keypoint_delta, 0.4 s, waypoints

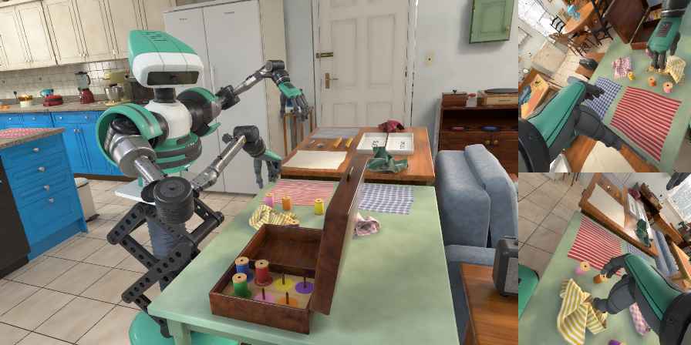R -11 434 1185, 0 100 -1, 59 1 81, 51, tips 14 14 124, 23 80 126, 6 80 125, -10 40 66, -21 39 60. L 106 259 1435, 0 100 0, -56 0 83, 96, tips 15 12 123, 21 -106 124, 4 -106 125, -13 -107 122, -28 -104 102. Base. Camera 564, -3 32 95, 100 9 0

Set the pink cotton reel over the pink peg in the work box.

R503534573499499497504499504t500500500i500500500m500500500r500500499l500500500 L500500500500500500500500500 B500500500
